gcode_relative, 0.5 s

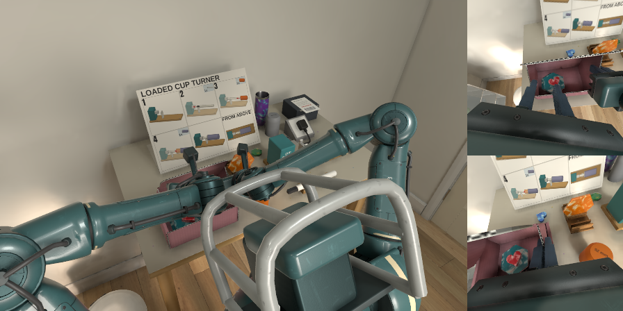R 468 -97 135, 77 0 -64, -1 -100 -1, 2. L 401 49 213, 73 2 -69, -23 -93 -27, 32. Base. Camera -99 174 756, 68 -35 -64, -46 -89 0

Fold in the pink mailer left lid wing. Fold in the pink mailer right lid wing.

T1 G91 G1 X0.0 Y0.0 Z0.0 A0.0 B0.0 C0.0 S0.3
T2 G91 G1 X17.4 Y-37.1 Z46.9 A21.5 B10.4 C-23.7 S32.2
